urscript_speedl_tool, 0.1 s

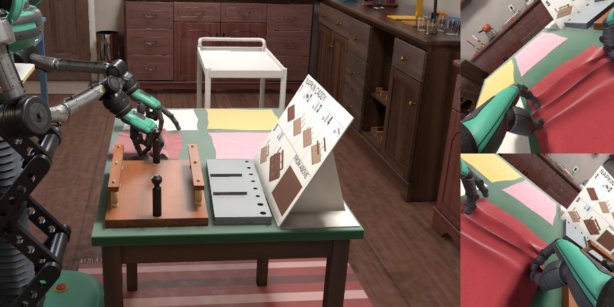R -234 631 1719, -2 100 4, 100 2 5, 9, tips 14 37 124, 21 48 122, 4 73 124, -10 38 59, -21 37 55. L -242 631 1921, 1 100 -4, -100 0 -5, 55, tips 12 -37 124, 20 -75 126, 4 -140 114, -10 -38 58, -21 -37 55. Base. Camera 1406, 1 34 94, 100 -3 0

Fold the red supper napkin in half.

speedl(in_tool([0.000, 0.000, 0.000, 0.00, 0.00, 0.00]), a=5) # right
rq_move(214) # right
set_thumb([0.000, 0.000, 0.000]) # right
set_index([0.000, 0.000, 0.000]) # right
set_middle([0.000, 0.031, 0.000]) # right
set_ring([0.000, 0.000, 0.000]) # right
set_little([0.000, 0.000, 0.000]) # right
speedl(in_tool([0.000, 0.000, 0.000, 0.00, 0.00, 0.00]), a=5) # left
rq_move(90) # left
set_thumb([0.000, 0.000, 0.000]) # left
set_index([0.001, -0.020, 0.002]) # left
set_middle([0.000, 0.000, 0.000]) # left
set_ring([0.000, 0.000, 0.000]) # left
set_little([0.000, 0.000, 0.000]) # left
set_base([0.000, 0.000, 0.00])
